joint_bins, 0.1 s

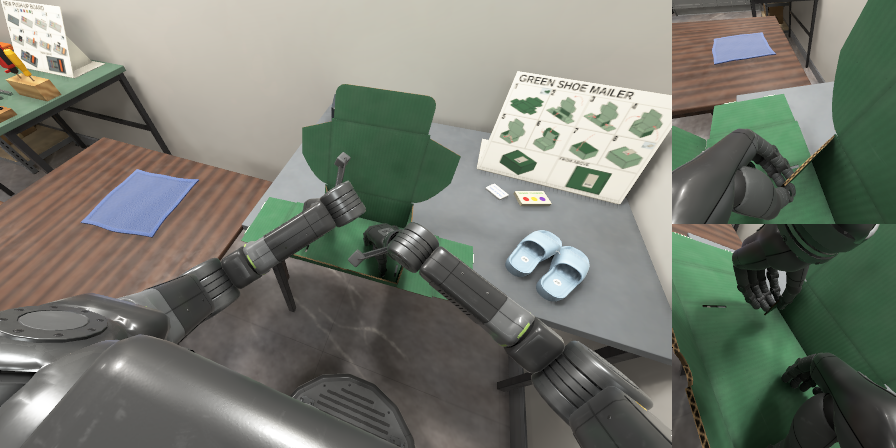R joints 43 13 -68 92 23 -66 34, 449 65 16, 1 0 -100, 82 58 1, 81, tips 13 -3 124, 21 93 125, 4 93 124, -12 95 122, -27 93 108. L joints 31 21 -40 99 -3 -107 140, 510 218 56, 53 -14 -83, 10 -97 23, 2, tips 15 -40 123, 21 -57 125, 4 -57 125, -12 -50 121, -28 -53 109. Torso joints 320. Base. Head 20 51. Camera 69 27 625, 58 22 -79, 35 -94 -1

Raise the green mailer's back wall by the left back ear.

128 128 128 128 128 128 128 209 128 128 128 128 128 128 128 128 128 128 128 128 128 128 128 127 128 128 127 127 130 129 0 128 128 128 128 129 128 128 128 128 128 128 128 128 128 128 128 128 128 128 128 128
